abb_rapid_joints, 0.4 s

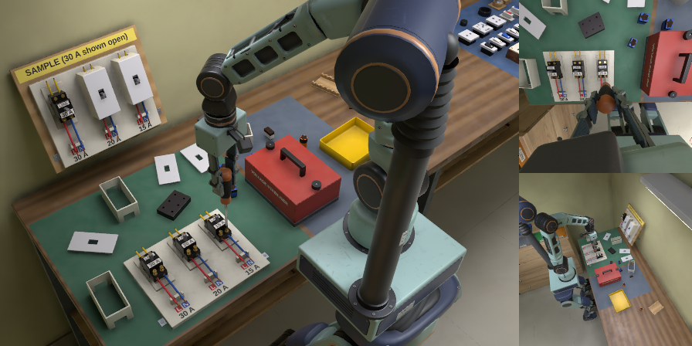R joints 4 5 39 126 -4 51 23, 320 187 1019, 0 -1 -100, 25 -97 1, 32. Torso joints 365. Base. Camera -399 664 1920, 55 -44 -71, -62 -79 1
MoveAbsJ [4.3,4.7,38.8,126.2,-4.1,50.6,22.6], vmax, fine, tool0;
g_MoveTo 31.8;
Set_torso [365.1];
Set_base [0.0,0.0,0.0];

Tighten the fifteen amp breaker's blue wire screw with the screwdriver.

MoveAbsJ [-0.4,5.1,33.8,126.1,-3.5,49.7,77.2], vmax, fine, tool0;
g_MoveTo 0.0;
